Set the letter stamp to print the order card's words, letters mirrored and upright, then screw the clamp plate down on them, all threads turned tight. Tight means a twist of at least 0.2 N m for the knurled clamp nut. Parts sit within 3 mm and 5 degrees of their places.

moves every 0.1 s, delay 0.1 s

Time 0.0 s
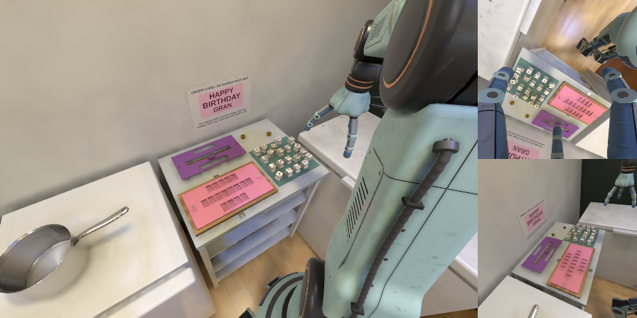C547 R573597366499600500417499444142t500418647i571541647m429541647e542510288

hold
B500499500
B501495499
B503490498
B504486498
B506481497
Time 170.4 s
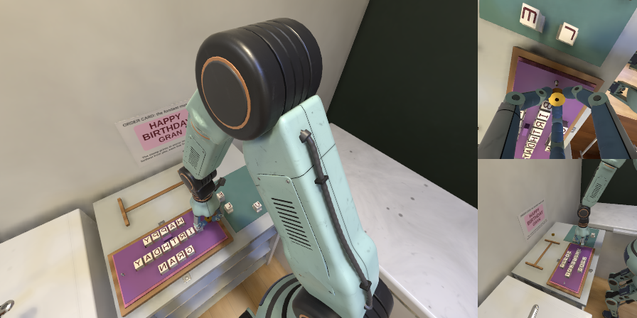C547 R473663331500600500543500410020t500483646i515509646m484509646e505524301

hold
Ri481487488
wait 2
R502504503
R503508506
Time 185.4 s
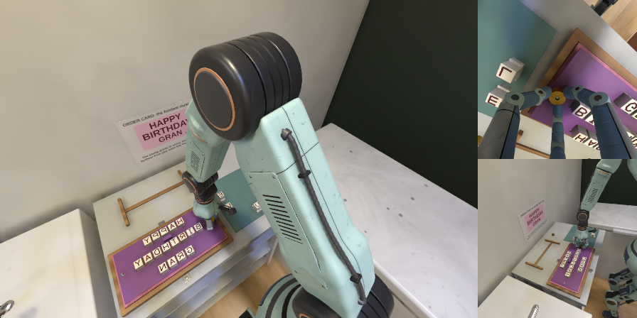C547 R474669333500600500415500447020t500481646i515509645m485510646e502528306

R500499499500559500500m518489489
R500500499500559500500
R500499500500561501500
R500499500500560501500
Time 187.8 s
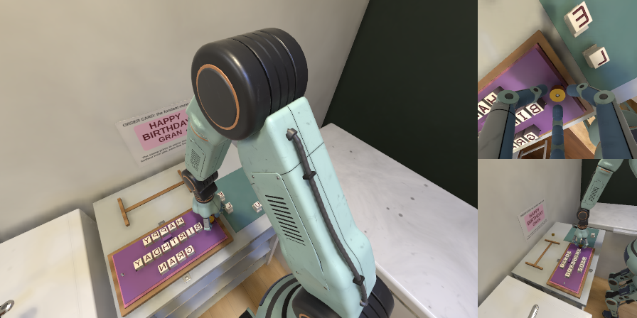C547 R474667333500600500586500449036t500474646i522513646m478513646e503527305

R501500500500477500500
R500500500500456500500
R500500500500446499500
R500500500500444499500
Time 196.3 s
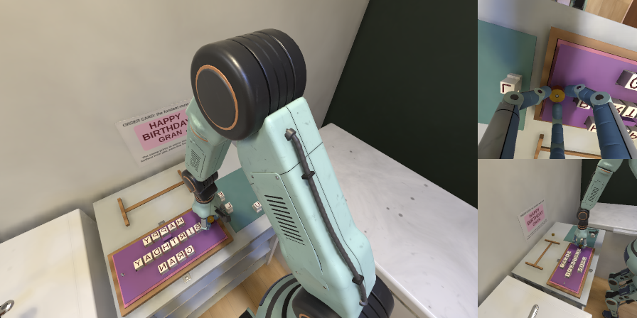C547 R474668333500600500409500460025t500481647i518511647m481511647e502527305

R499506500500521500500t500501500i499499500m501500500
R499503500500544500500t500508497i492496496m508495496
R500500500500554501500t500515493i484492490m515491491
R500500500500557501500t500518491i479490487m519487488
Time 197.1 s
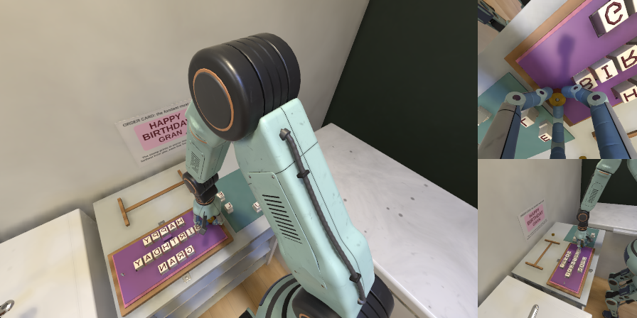C547 R474670332500600500420500560019t500483646i516507646m484511646e501528306

R500499501500556501500
R501499500501556501500
R501499500500557500500
R501499500500557500500
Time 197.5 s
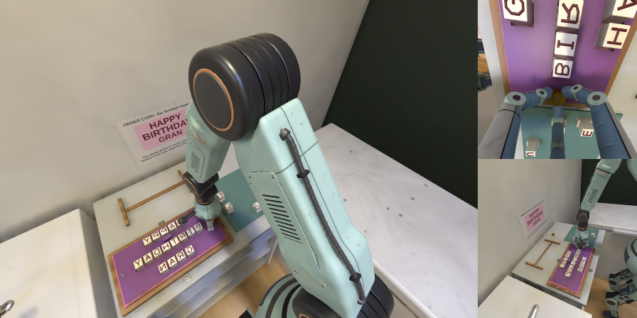C547 R474670333500600500491500600019t500483646i515507646m484510646e501528306

R501499500500556500500
R501499500500557501500i478492488m518485488
R501500500500556501500
R501499499500556500500
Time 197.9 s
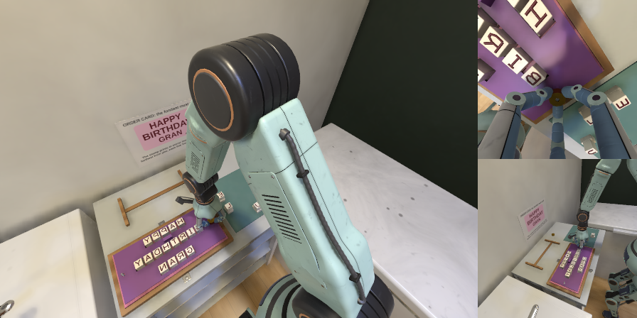C547 R474670333500600500569500572019t500483646i515507646m484510646e501528306

R501499499500555500500
R500500499500556500500t500512494i484494492m514489492
R500499498500557500500t500504499i494498498m505496498
R500499498500552500500t500499500i501500500m499500500
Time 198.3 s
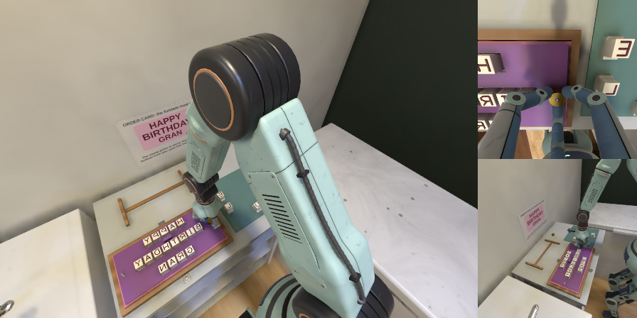C547 R474670333500600500600500497019t500483646i515508646m484510646e501528306

R500496498500532500500t500497500i502502500m497501500
R500493499500512500500t500495499i503503499m495502499
R500494499t500492500i504505499m493503500
Ri505505499m496502500
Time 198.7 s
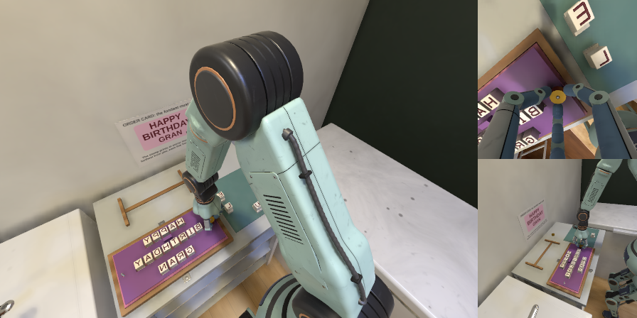C547 R474668333500600500586500449027t500480646i519510647m482512646e502527305

Ri503503500m498501501
Rt500499500
R500499500
R500492500
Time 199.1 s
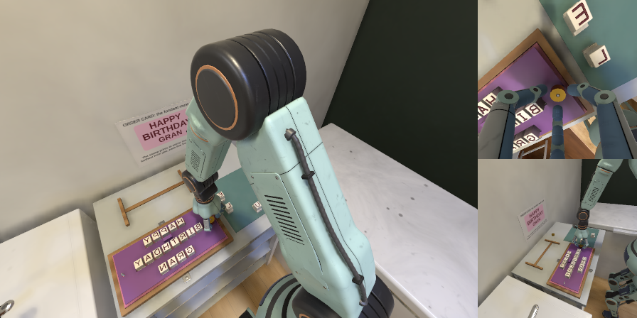C547 R474668332500600500586500449037t500473646i523513646m477514646e502527305

R500486501500499500500
R499486505500495500500
R497491511500489500500
R493495524500477500500
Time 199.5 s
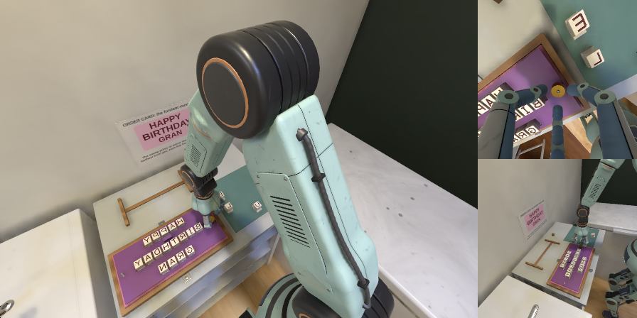C547 R474663334500600500588500453037t500473646i523513646m477514647e504524303

R488498538500464500500
R486500548500455499500
R484500553500450499500
R483500555500447500500
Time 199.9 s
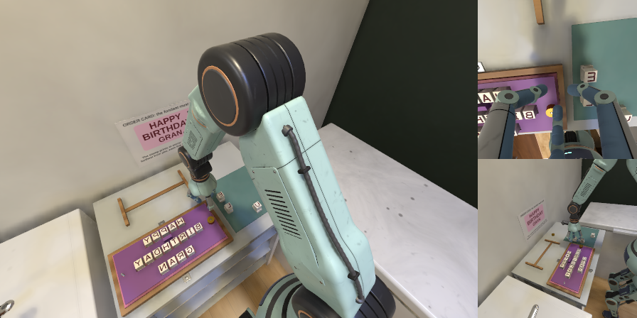C547 R469662351500600500600500508037t500473646i523513646m477514647e503529309

R484500554501447500500
R485499554501448500500
R484499554501448500500
R483500555500446500500
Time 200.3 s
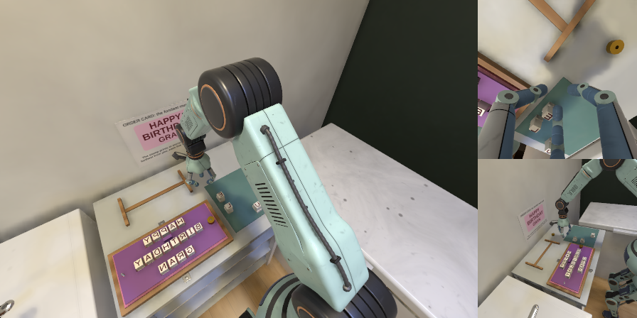C547 R462662375500600500565500576037t500473646i523513646m478514647e500540320

R484500554500447500500
R484501552501450500500
R485502548501454500500
R489510536501465500500
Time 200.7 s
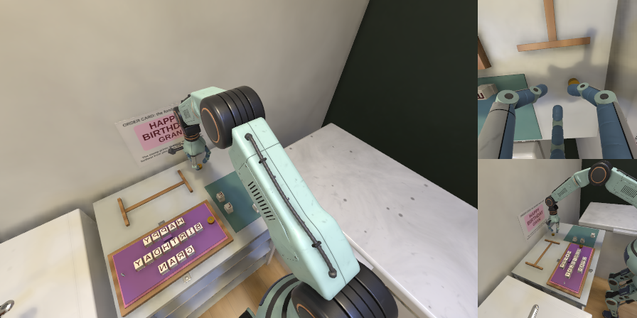C547 R455662397501600499494501600037t500473646i523513646m478514647e496556331

R493519524501477501500
R496520512501488501500
R498515504
R499508501
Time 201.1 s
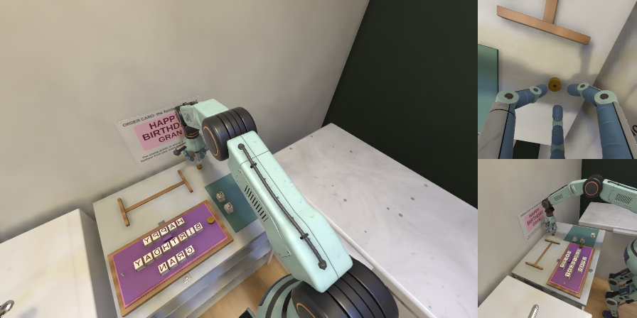C547 R452669406500600500464500593037t500474646i523513646m478514647e494572338

hold
R500500500
hold
hold
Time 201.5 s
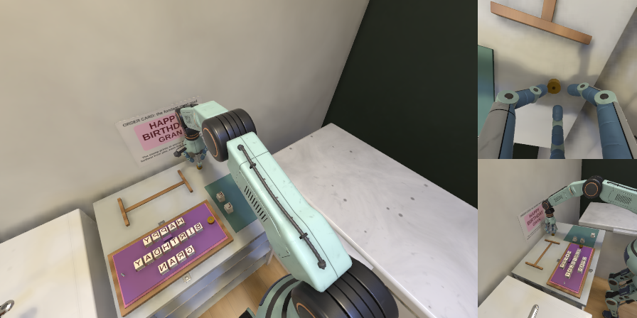C547 R452671406500600500465500594037t500474646i523513646m478514647e494573338

R501507497
R502514494500499500500
R502516495
R501513498
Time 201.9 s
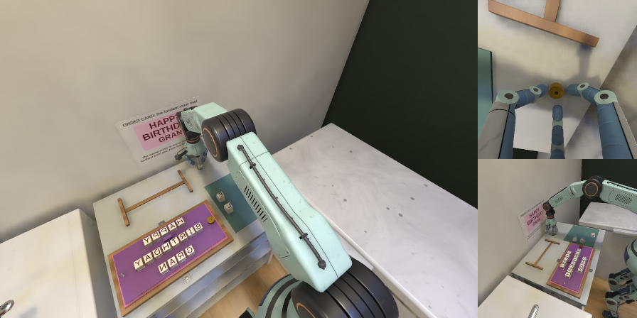C547 R453675405500600500464500593037t500474646i523513646m478514647e494573338

R500508499
hold
hold
Rt500510500i491495500m509494500
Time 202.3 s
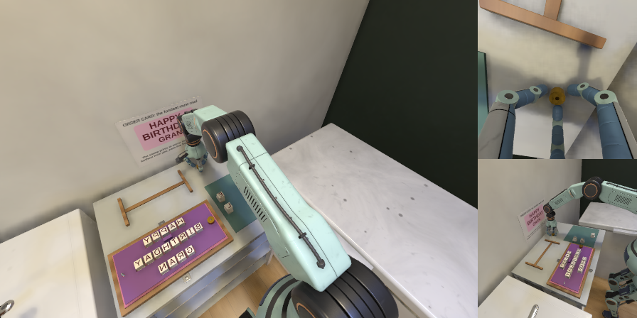C547 R453677404500600500464500593037t500474646i523513646m478514647e494575338

Rt500504499i496497499m505496498
Rt500503500i498499500m503498500
Rt500504500i497498500m504498500
Rt500504501m503498501
